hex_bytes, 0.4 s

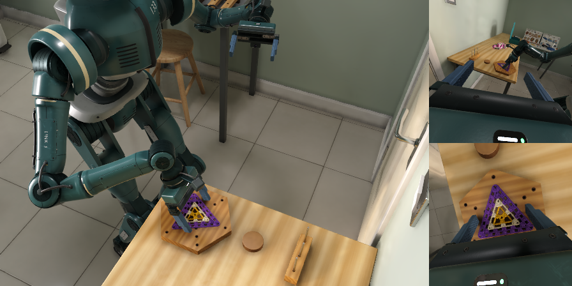R -50 993 672, 38 91 -18, -42 0 -91, 102. L 109 767 1073, -19 13 -97, -98 1 20, 110. Base. Camera 1834, 0 73 68, 100 0 0

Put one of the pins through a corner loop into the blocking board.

A1E84C6B48208837D72FD800800800800800800000800800800
